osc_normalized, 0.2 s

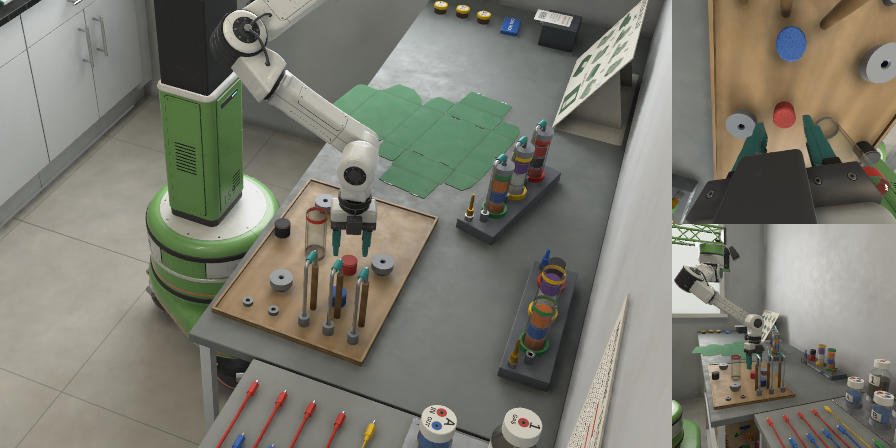R 498 -390 875, 0 0 -100, -91 -40 0, 52. Base. Camera 932 -1696 2121, -26 71 -65, 92 38 6

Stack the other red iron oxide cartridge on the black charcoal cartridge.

[-0.005, -0.002, -0.088, 0.000, 0.000, 0.000, -0.11, 0.000, 0.000, 0.000]
